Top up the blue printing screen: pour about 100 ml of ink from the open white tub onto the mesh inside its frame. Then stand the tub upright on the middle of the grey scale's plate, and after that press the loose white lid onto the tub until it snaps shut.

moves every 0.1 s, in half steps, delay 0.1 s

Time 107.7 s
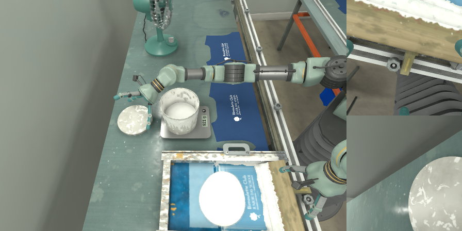C555 R439674378422537450532593520142t500391627i595555629m405555629e556658411 L593669291500600500432500573142t500582647i571459647m429459647e650616250

R504508500
R504518500
R504528500
R504528500
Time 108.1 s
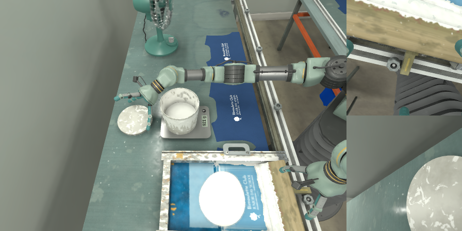C555 R439677378422537450532593520142t500391627i595555629m405555629e556659410 L593669291500600500432500573142t500582647i571459647m429459647e650616250

R504526500
R506522500
R507514498
hold
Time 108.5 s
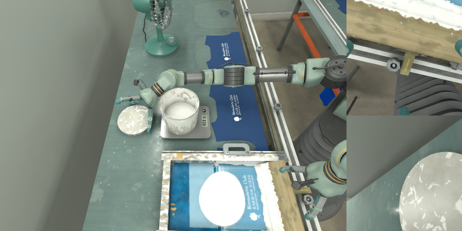C555 R438681378422537450531593520142t500391627i596553629m405554629e556660409 L593669291500600500432500573142t500582647i571459647m429459647e650616250

hold
Ri500503499m500502499
Ri500504499m500503499
hold
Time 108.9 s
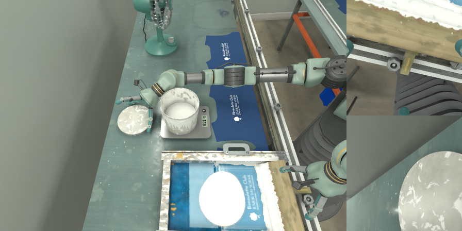C555 R439681378422537450531593520142t500391627i596553629m405553629e556660408 L593669291500600500432500573142t500582647i571459647m429459647e650617250

Rt500508507i491498505m509497506
Rt500512510i488496507m512495508
Rt500511509
Ri489496507m510496507
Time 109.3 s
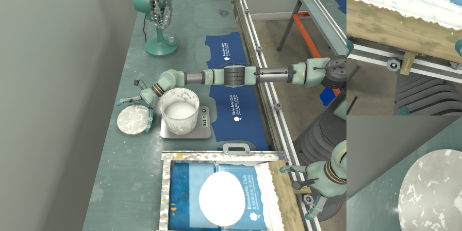C555 R439682378422538450532593520142t500401636i589549634m411549634e556660408 L593669291500600500432500573142t500582647i571459647m429459647e650617250

Rt500505503i501503498m499503498
Rt500501500i497501501m502501500
R507498498t500505502i492499504m507498503
Rt500509504i485495508m514494508
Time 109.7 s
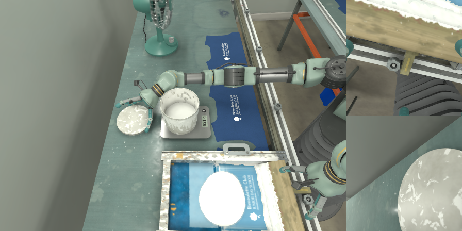C555 R439682378422538450532593520142t500405638i589548634m412549634e556660408 L593669291500600500432500573142t500582647i571459647m429459647e650617250

Rt500512505i481492510m518492510
Rt500509504i481493510
hold
Rt500502501i482495509
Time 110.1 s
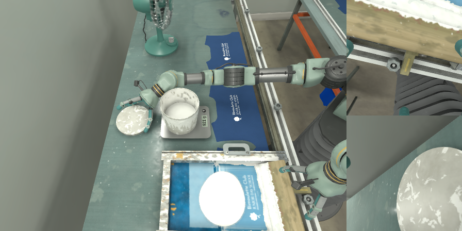C555 R438682378422538450532593520142t500417643i587544636m413544636e556661409 L593669291500600500432500573142t500582647i571459647m429459647e650617250

Rm517496508
hold
hold
hold
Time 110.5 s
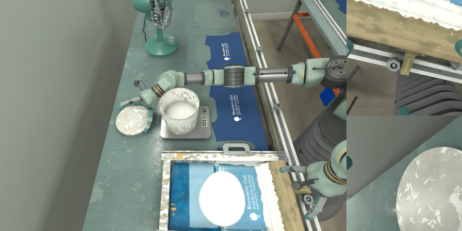C555 R439682378422537450532593520142t500418644i587544636m413544636e556661409 L593669291500600500432500573142t500582647i571459647m429459647e650616250

Ri482496508
hold
hold
hold
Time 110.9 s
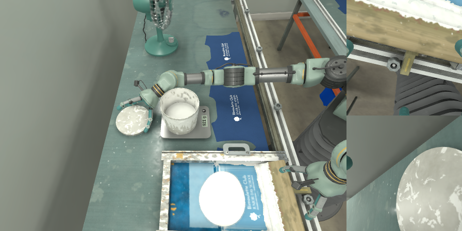C555 R439682378422537450532593520142t500418644i587544636m413544636e556661409 L593669291500600500432500573142t500582647i571459647m429459647e650616250

hold
hold
hold
hold
